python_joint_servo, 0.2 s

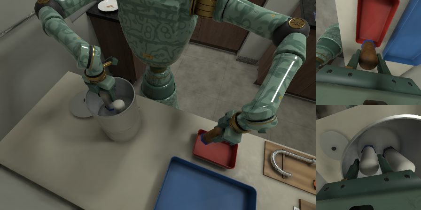R joints 96 14 -94 83 -122 104 37, 497 -31 226, 0 0 -100, 2 100 0, 53. L joints 109 69 -122 84 137 -82 120, 464 440 181, 0 -27 -96, 100 0 0, 45. Torso joints 371. Base. Camera 767 314 773, -49 -20 -85, -38 92 0
right.servo_j([1.677, 0.244, -1.638, 1.447, -2.130, 1.820, 0.651])
right.gripper.move(0.053)
left.servo_j([1.904, 1.208, -2.121, 1.460, 2.391, -1.432, 2.092])
left.gripper.move(0.045)
torso.move(0.371)
base.move(0.000, 0.000, 0.000)

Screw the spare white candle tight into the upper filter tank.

right.servo_j([1.717, 0.240, -1.696, 1.445, -2.054, 1.761, 0.161])
left.servo_j([1.905, 1.209, -2.121, 1.461, 2.392, -1.433, 2.093])
left.gripper.move(0.035)
